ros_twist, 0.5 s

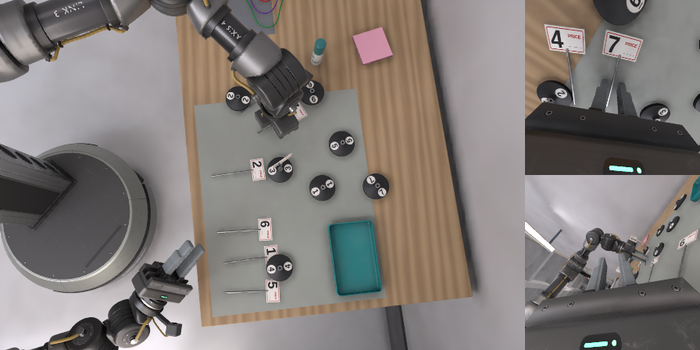R 520 266 137, 6 96 26, 58 18 -80, 22. L 466 599 12, 0 0 -100, 94 -34 0, 18. Camera 623 359 1037, -10 12 -99, 78 63 0

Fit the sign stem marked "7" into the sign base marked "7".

right_twist: {linear: {x: 0.000, y: 0.000, z: 0.000}, angular: {x: 0.00, y: 0.00, z: 0.00}}
right_gripper: {position: 0.022}
left_twist: {linear: {x: -0.001, y: 0.000, z: -0.001}, angular: {x: 0.00, y: 0.00, z: 0.00}}
left_gripper: {position: 0.002}
